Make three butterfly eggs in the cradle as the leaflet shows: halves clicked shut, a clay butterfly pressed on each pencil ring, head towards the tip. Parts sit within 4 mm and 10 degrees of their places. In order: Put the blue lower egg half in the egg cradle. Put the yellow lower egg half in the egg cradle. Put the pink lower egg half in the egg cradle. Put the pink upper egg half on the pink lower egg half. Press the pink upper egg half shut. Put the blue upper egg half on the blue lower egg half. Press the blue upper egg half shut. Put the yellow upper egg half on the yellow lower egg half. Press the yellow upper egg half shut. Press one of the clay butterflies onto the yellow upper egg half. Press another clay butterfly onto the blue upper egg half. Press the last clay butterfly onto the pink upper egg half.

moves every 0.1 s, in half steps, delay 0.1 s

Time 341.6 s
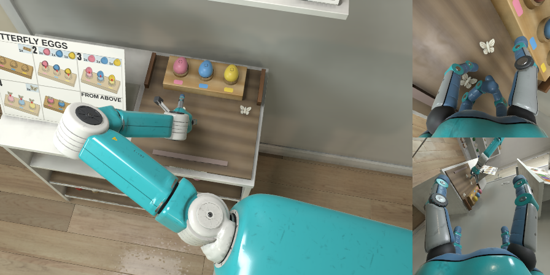C566 R639709355406530517504462592126t500427623i572500623m500572623r428500623e698741293 L485789393503586550505450586044t500575623i516500623m500517579r481500624e438693340

L502522497
L504542493500498500500
L503542495
L501526494
L499510478501500498500
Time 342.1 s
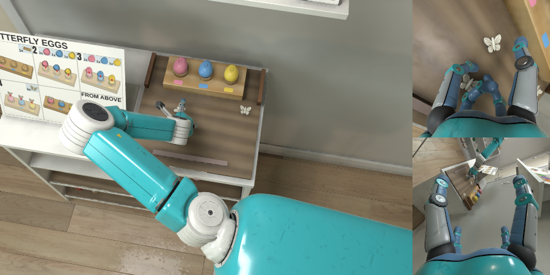C566 R639709355406530517504462592126t500427623i572500623m500572623r428500623e698741293 L485797392502587550504450586044t500575623i515500623m500517579r485500623e440698344

L498500466
L497498463
L497498470
L498498473i500500501
L498498473
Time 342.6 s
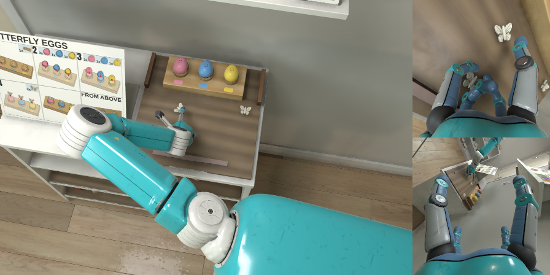C566 R639709355406530517504462592126t500427623i572500623m500572623r428500623e698741293 L485798384503586550504450586044t500575623i515500623m500517579r485500623e438698341

L499498483i501500501
hold
L501492503i502500500
L499482506497500501500i503500500
L496464510485500502500i501500500
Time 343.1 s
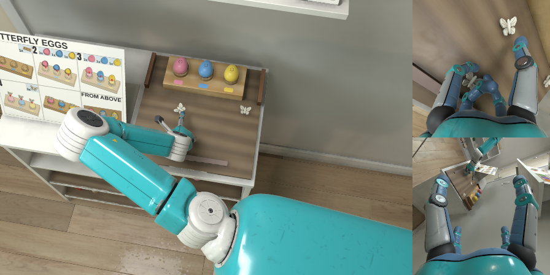C566 R639709355406530517504462592126t500427623i572500623m500572623r428500623e698741293 L485797382502586550504450586044t500575623i515500624m500517579r485500623e437698340

L497450512472500504500
L500446512466500502500i499500500
L501454510467500500500e505476496
L501472503478502501500
hold
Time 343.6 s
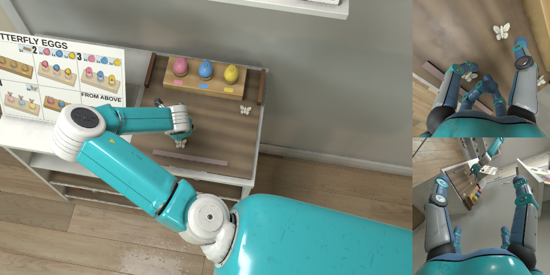C566 R639709355406530517504462592126t500427623i572500623m500572623r428500623e698742293 L485786385502596528504472596044t500575623i516500623m500517579r485500623e438690337

hold
L501498498
Lm500500501r499500500
Li512500504m500495513r488500504
Li538500505m500477536r462500505
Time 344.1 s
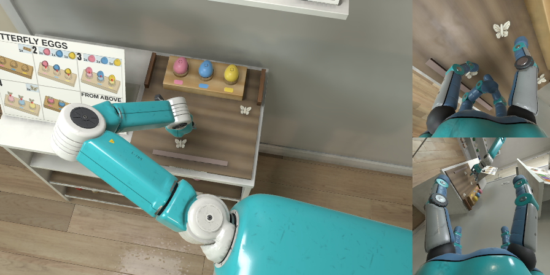C566 R639709355406530517504462592126t500427623i572500623m500572623r428500623e698741293 L485785384501597526505474596045t500575623i517500624m500517582r483500624e438690337

Lt500498500i565500494m500434546r435500494
Li564500484m500423533r435500485
Li543500483m500436511r457500484
Li520500489m500460495
Li510500493m500480495r491500493
